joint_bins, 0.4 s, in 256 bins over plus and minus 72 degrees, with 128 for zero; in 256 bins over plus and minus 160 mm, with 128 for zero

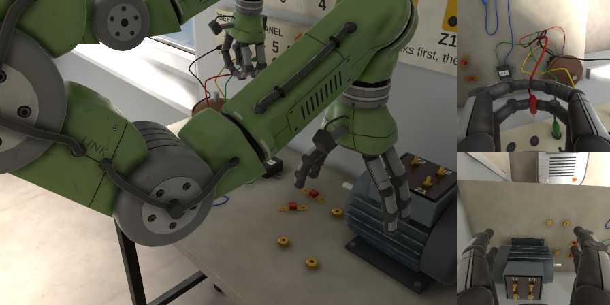R joints 13 -36 66 89 105 165 2, 376 -264 207, 0 0 -100, 0 100 0, 126, tips 18 -74 147, 18 74 147, -18 74 147, -18 -74 147. L joints -10 14 53 42 113 144 25, 580 152 228, -1 16 -99, 24 96 16, 0, tips 18 0 129, 18 -13 129, -18 -12 131, -18 10 129. Torso joints 804. Base. Camera -78 -494 577, 59 62 -52, 71 -70 -3

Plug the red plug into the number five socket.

128 128 128 128 128 128 128 255 128 128 128 128 128 128 128 128 128 128 128 128 127 148 112 121 133 122 140 0 128 128 128 128 128 128 128 128 128 128 128 128 128 128 128 128
